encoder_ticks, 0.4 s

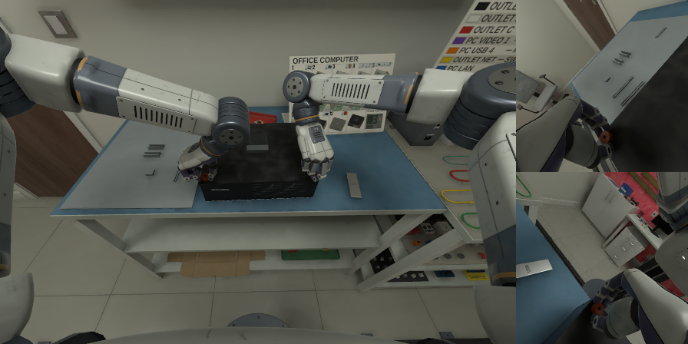R joints 103 23 -109 81 125 -110 -146, 490 -150 109, -1 0 -100, -93 -38 1, 14, tips 15 31 125, 24 60 126, 6 61 125, -10 40 66, -22 39 59. L joints 116 23 -118 112 94 -101 159, 471 155 107, 0 0 -100, -21 -98 0, 15, tips 15 -29 125, 24 -60 126, 6 -59 126, -10 -40 66, -21 -39 60. Torso joints 594. Base. Head 1 48. Camera 129 1 504, 67 1 -74, 1 -100 0
3225,2309,803,2966,3470,795,381,14,15,31,125,24,60,126,6,61,125,-10,40,66,-22,39,59,3368,2311,704,3324,3112,902,3856,15,15,-29,125,24,-60,126,6,-59,126,-10,-40,66,-21,-39,60,594,0,0,2048,2057,2594

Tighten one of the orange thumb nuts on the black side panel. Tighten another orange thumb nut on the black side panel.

3220,2354,802,2956,3551,873,571,0,16,41,122,23,55,124,6,58,123,-10,40,63,-21,40,57,3387,2364,695,3421,2977,975,3679,0,16,-39,123,23,-56,124,6,-57,123,-10,-40,63,-20,-39,57,596,0,0,2048,2057,2594
